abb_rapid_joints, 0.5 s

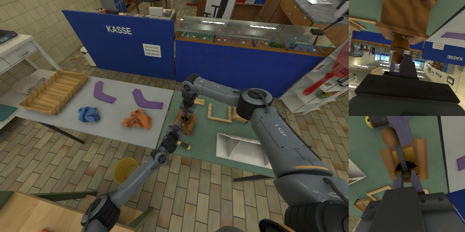R joints 78 32 -95 59 -76 -2 -10, 590 -294 176, -1 0 -100, 79 61 -1, 24. L joints 38 4 -78 75 7 -29 44, 543 -213 183, 65 -63 -42, 69 72 0, 0. Torso joints 577. Base. Camera 222 -29 876, 48 -22 -85, -42 -91 0
T_ROB_R: MoveAbsJ [78.5,31.8,-95.2,59.2,-75.7,-2.5,-10.1], vmax, fine, tool0;
T_ROB_R: g_MoveTo 24.1;
T_ROB_L: MoveAbsJ [38.2,4.2,-78.1,75.3,6.9,-28.8,44.0], vmax, fine, tool0;
T_ROB_L: g_MoveTo 0.0;
Set_torso [577.3];
Set_base [0.0,0.0,0.0];

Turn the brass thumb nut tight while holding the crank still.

T_ROB_R: MoveAbsJ [76.8,32.1,-92.0,58.7,-76.5,-4.5,52.4], vmax, fine, tool0;
T_ROB_R: g_MoveTo 0.1;
T_ROB_L: MoveAbsJ [38.1,4.1,-78.2,75.2,7.0,-28.6,44.0], vmax, fine, tool0;
T_ROB_L: g_MoveTo 0.4;
Set_torso [578.3];
Set_base [0.1,0.1,0.0];
